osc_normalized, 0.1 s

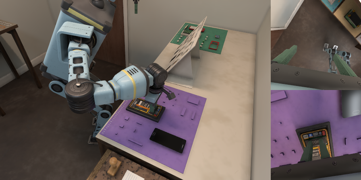R 422 -439 33, 0 0 -100, -46 -89 0, 20. L 345 429 208, 0 0 -100, 0 -100 0, 110. Base. Camera 332 -1022 689, 0 74 -68, 100 -1 0

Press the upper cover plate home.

[0.015, -0.045, 0.047, 0.000, 0.000, 0.000, 0.64, 0.000, 0.000, 0.000, 0.000, 0.000, 0.000, -1.00, 0.000, 0.000, 0.000]
